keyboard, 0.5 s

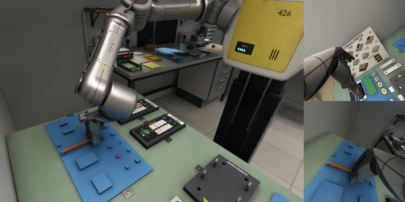R -174 410 429, -17 98 -9, -57 -2 82, 0, tips 18 41 123, 19 62 125, 7 47 72, -11 44 64. L 254 117 105, 0 100 0, 76 0 66, 104, tips 9 10 133, 25 -112 135, 7 -113 135, -11 -113 131. Base. Camera 1229, 4 50 87, 100 -7 0

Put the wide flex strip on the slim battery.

R> d31 r18 w15 middle 0 0 -3 ring 0 0 -1
